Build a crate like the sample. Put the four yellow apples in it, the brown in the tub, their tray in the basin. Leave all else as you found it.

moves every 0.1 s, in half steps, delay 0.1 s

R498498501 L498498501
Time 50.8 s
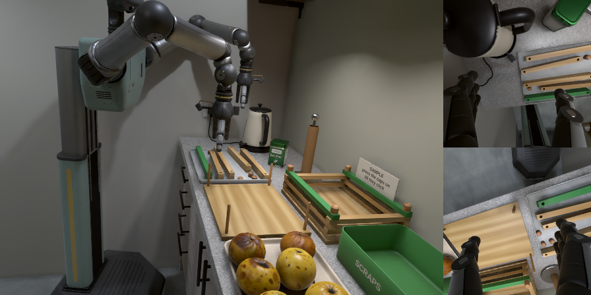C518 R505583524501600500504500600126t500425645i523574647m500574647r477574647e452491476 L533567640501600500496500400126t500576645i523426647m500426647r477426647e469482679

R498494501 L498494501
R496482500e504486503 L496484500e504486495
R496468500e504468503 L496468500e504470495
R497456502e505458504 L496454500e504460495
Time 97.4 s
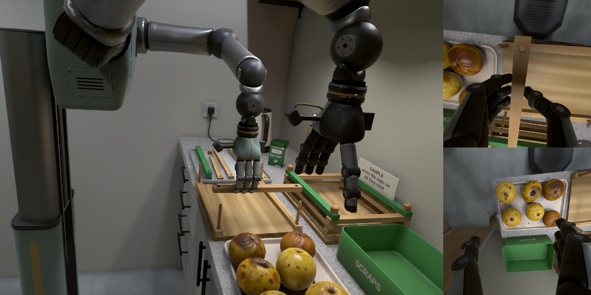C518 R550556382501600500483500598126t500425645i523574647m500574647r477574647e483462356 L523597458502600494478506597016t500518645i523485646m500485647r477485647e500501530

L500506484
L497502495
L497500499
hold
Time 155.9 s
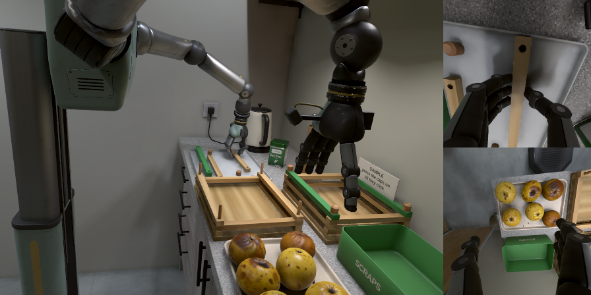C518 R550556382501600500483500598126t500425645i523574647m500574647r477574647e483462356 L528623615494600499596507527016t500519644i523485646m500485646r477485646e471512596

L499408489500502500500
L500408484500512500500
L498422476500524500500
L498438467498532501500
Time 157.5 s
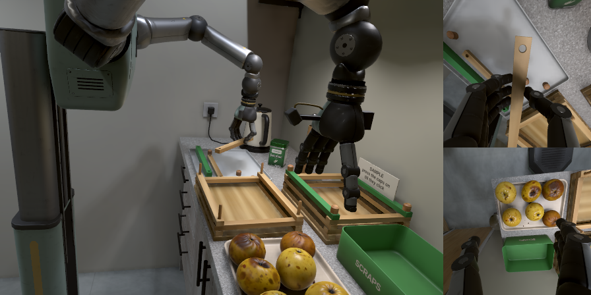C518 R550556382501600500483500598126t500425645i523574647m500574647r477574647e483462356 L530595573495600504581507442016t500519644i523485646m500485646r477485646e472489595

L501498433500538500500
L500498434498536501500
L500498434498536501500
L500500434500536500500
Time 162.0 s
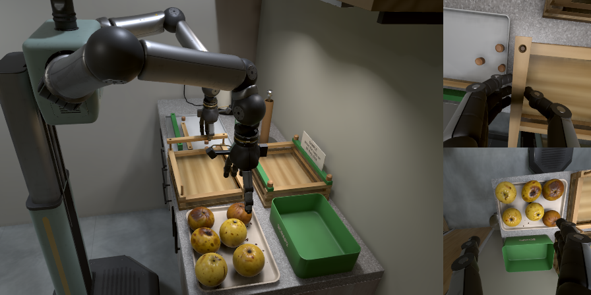C532 R521641425501600500479500598126t500425645i523574647m500574647r477574647e455547396 L497687573499600508527508404016t500519644i523485646m500485646r477485646e454575612

L496524502
L498528501
L498530501
L496526502
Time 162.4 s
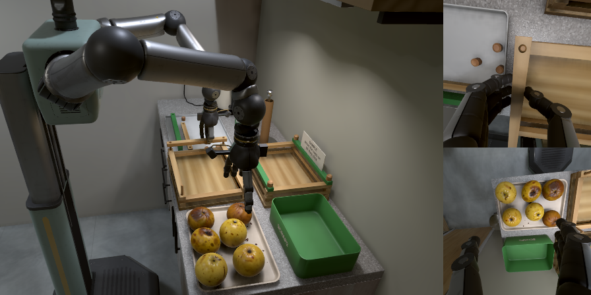C532 R521641425501600500479500598126t500425645i523574647m500574647r477574647e455547396 L497691573498600507527507404016t500519644i523485646m500485646r477485646e454578612

L496516502
hold
hold
hold
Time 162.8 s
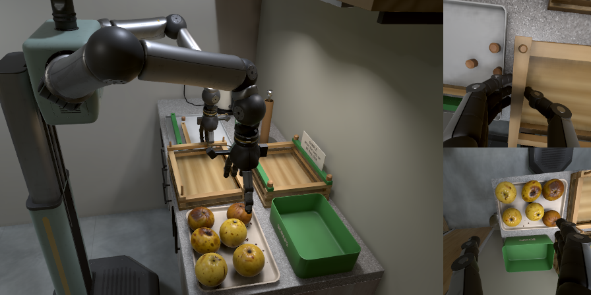C532 R521641425501600500479500598126t500425645i523574647m500574647r477574647e455547396 L497696573498600507527507404016t500519644i523485646m500485646r477485646e455581611

Lt500487495i500506498m500507497r500506498
Lt500501500i500501500m500501500r500501500
Li500499500m500499500r500499500
hold
Lt500500499i500499500m500499500r500499500
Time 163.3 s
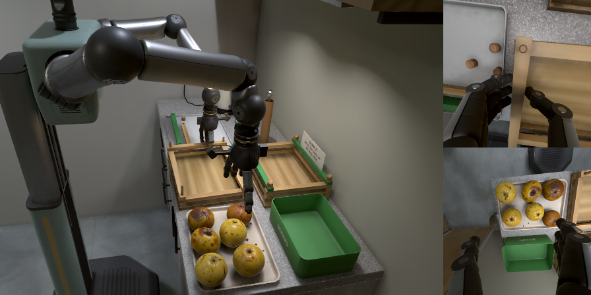C532 R521641425501600500479500598126t500425645i523574647m500574647r477574647e455547396 L497696573498600507527507404020t500521645i523484646m500484647r477484646e455581611

L496492502i500499500m500499500r500499500
L497472504t500504500i500494500m500495500r500494500
L495450507t500507500i500491500m500492500r500492500
L485436519500492500500t500508501i500492500
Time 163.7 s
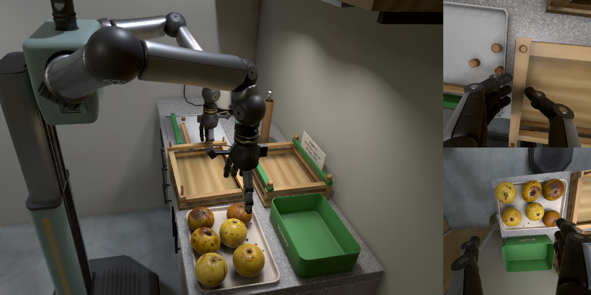C532 R521641425501600500479500598126t500425645i523574647m500574647r477574647e455547396 L497692574498600507527507404024t500523644i523481646m500481647r477481646e454579612

L478434531500482500500t500504501m500495500e473458534
L474452542500472500500t500500501e470470538
L473472548500464500500t500499500e472490537
L470488551500462500500e469498541
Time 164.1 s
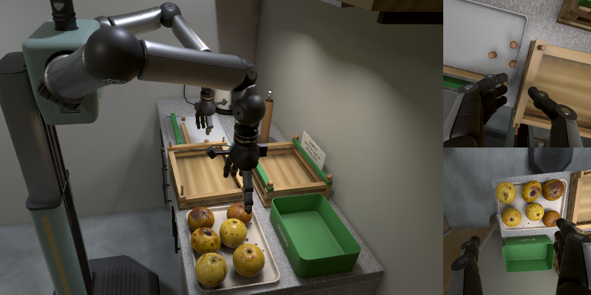C532 R521641425501600500479500598126t500425645i523574647m500574647r477574647e455547396 L493681579498600507539507408035t500528645i523475647m500476647r477475646e449571619

L470496551500462500500
L470500551500462500500
L469500549500462500500
L469502549500462500500
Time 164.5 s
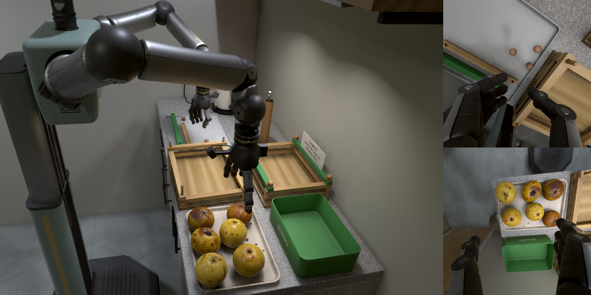C532 R521641425501600500479500598126t500425645i523574647m500574647r477574647e455547396 L487680590496600506564507423034t500527645i523475647m500475647r477475646e441571628

L470502551500462500500
L468504552500462500500
L469506549500464500500
L471508549500464500500
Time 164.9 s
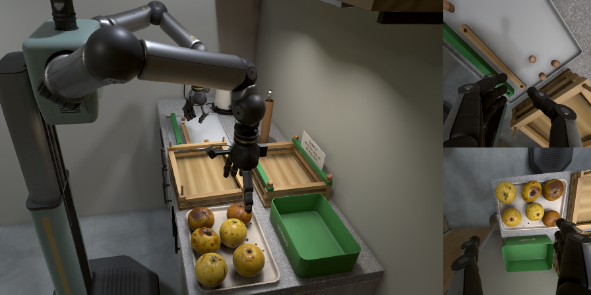C532 R521641425501600500479500598126t500425645i523574647m500574647r477574647e455547396 L480681603495600504585506448034t500527645i523475647m500475647r477475646e432573637

L471512549500462500500
L472520546500462500500
L473524543500462500500
L474530542500462500500e480516513
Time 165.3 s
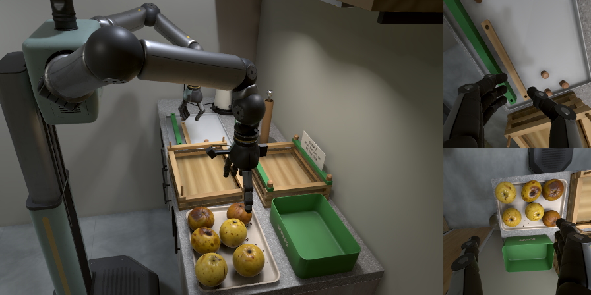C532 R521641425501600500479500598126t500425645i523574647m500574647r477574647e455547396 L474684613494600502596506474034t500527645i523475647m500475647r477475646e424576644

L477534539500462500500
L480538535500464500500
L481542532500464500500
L480544531500466500500
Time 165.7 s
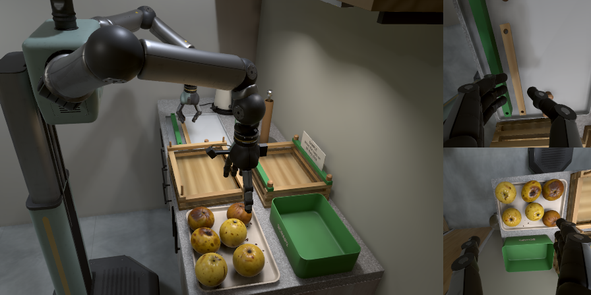C532 R521641425501600500479500598126t500425645i523574647m500574647r477574647e455547396 L470692621494600500600506502034t500527645i523475647m500475647r477475646e418581647

L481544530500470500500e483540511
L482542527502480499500
L485542523502486499500
L491530513
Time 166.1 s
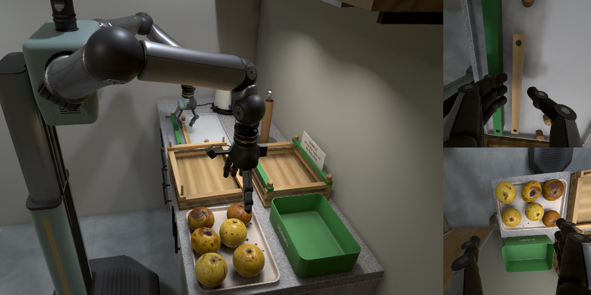C532 R521641425501600500479500598126t500425645i523574647m500574647r477574647e455548396 L466702628494600499598506521034t500527645i523475647m500475647r477475646e414588650

L493520508
L495508503
hold
hold
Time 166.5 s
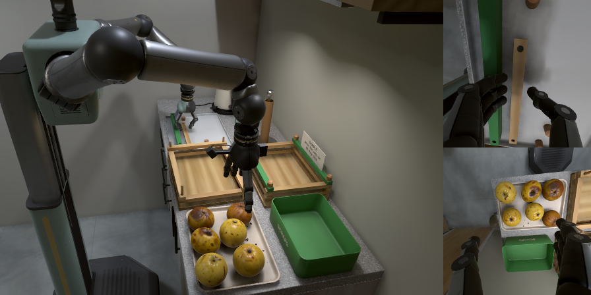C532 R521641425501600500479500598126t500425645i523574647m500574647r477574647e455548396 L465706629494600499597506523034t500527645i523475646m500475647r477475646e413590650

hold
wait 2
L501500497
hold
L499498498
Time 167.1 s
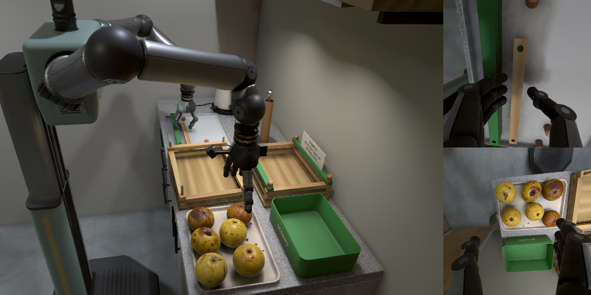C532 R521641425501600500479500598126t500425645i523574647m500574647r477574647e455548396 L465706629494600499597506523034t500527645i523475646m500475647r477475646e414590650

hold
hold
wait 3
L501498502501498493500
L505498502503498487500
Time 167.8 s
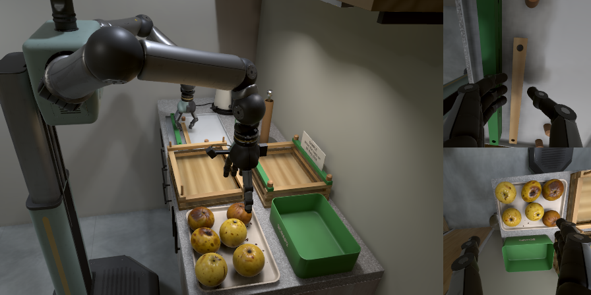C532 R521641425501600500479500598126t500425645i523574647m500574647r477574647e455548396 L466706629494600499597506523034t500527645i523475646m500475647r477475646e414590649

L505498502503498485500
L505498502502498486500
L503502501500500491500
L500508500
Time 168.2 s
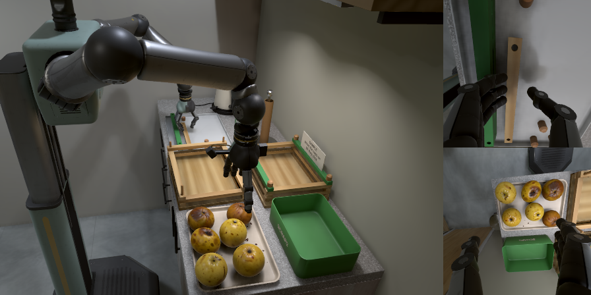C532 R521641425501600500479500598126t500425645i523574647m500574647r477574647e455548396 L467706630504600501597495524034t500527645i523475646m500475647r477475646e409591652

L498508501
L497506499
hold
hold
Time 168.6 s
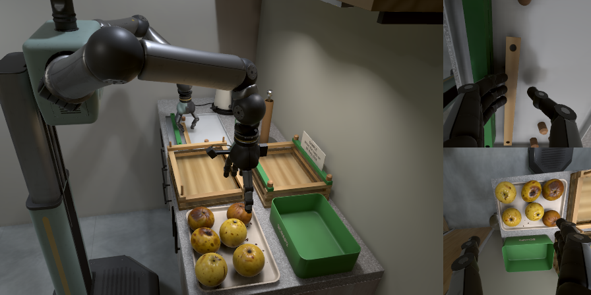C532 R521641425501600500479500598126t500425645i523574647m500574647r477574647e455548396 L468708630505600501597495524034t500527645i523475646m500475647r477475646e409591652

L498502501502500499500
L500502500
L504502503502504499500
L508502503500506500500
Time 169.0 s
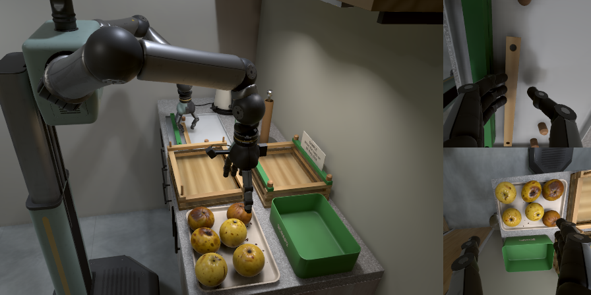C532 R521641425501600500479500598126t500425645i523574647m500574647r477574647e455548396 L468708630505600502597495523034t500527645i523475646m500475647r477475646e409591651

L512502505499506498500
L516502505501508497500
L516502505501508497500
L513502504499508498500i500503500
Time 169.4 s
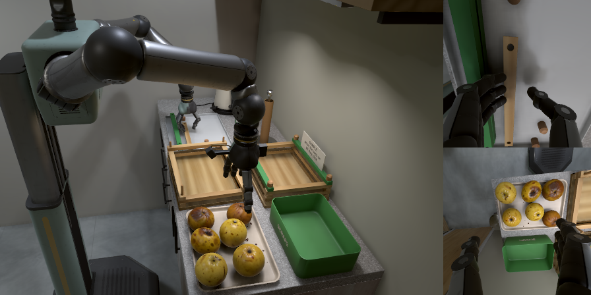C532 R521641425501600500479500598126t500425645i523574647m500574647r477574647e455548396 L470708630505600502598495518036t500527645i523473647m500473647r477474646e411591651

L509502504
L506500504501502497500i500504500m500503499
L504494503i500505500
L500488500500502500500
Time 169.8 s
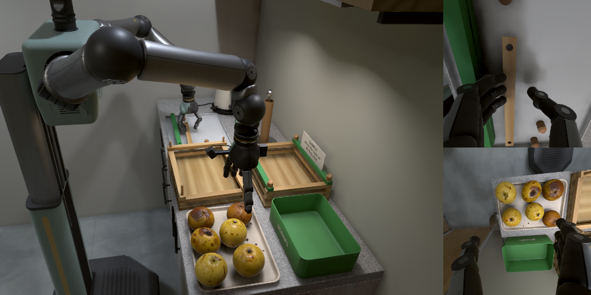C532 R521641425501600500479500598126t500425645i523574647m500574647r477574647e455548397 L472708631505600502599495515035t500527645i523474647m500474646r477475646e412591650

L493488499499500507500i500502500m500501500
L487492497499500512500i500499500m500500501
L489496497499500512500
L490500498499500512500
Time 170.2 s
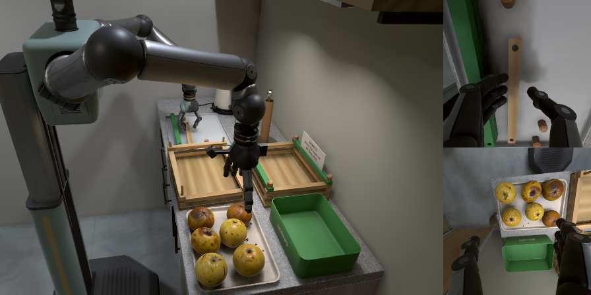C532 R521641425501600500479500598126t500425645i523574647m500574647r477574647e455548396 L470706630499600501599500515034t500527645i523476647m500475646r477475646e413590650

L493500499498500510500
L495500498
L496500500499500503500
hold
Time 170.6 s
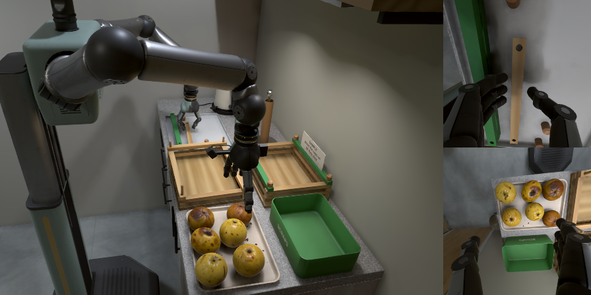C532 R521641425501600500479500598126t500425645i523574647m500574647r477574647e455548396 L469706630494600500599506515034t500527645i523475647m500475647r477475646e416591648

hold
hold
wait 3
L497510499500496500500t500497500i500504500m500504500r500503500
L497520499500494500500t500495500i500505500m500506500r500505500
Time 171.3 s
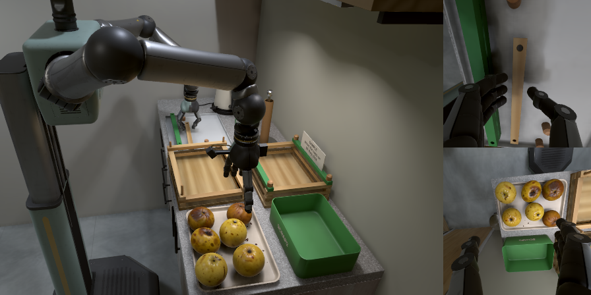C532 R521641425501600500479500598126t500425645i523574647m500574647r477574647e455548396 L469706630493600500599507515034t500527645i523475647m500475647r477475646e417591648

L497522499i500505500
L498516501t500495500i500505500m500506500r500505500
L498510501t500495500i500505500m500506500r500505500
Lt500495500i500505500m500506500
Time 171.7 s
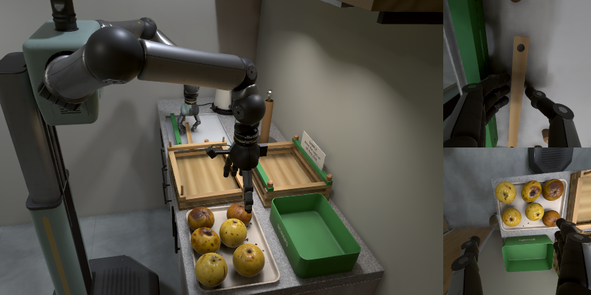C532 R521641425501600500479500598126t500425645i523574647m500574647r477574647e455548396 L469710630493600500598507517025t500523645i523480647m500480647r477479646e418593647

Lt500495500i500505500m500501499r500505500
L496500500t500501500i500505500m500500499r500505500
Li500501500r500505500
Lt500490496i500505498m500507498r500504498
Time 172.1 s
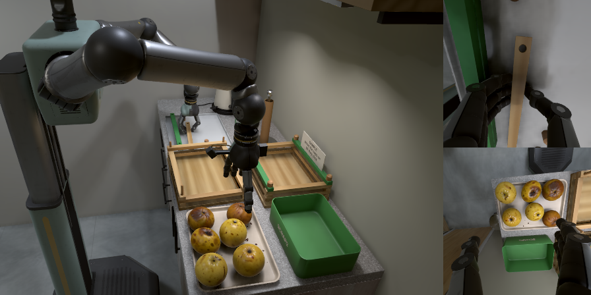C532 R521641425501600500479500598126t500425645i523574647m500574647r477574647e455548396 L469711630493600500598507517020t500521645i523484647m500483647r477484647e418593647

Lt500479492i500509496m500512497r500507497
L497498499t500471487i500514494m500515495r500511495
L496480497t500473487e500488500
L498456496r500512495e495472503
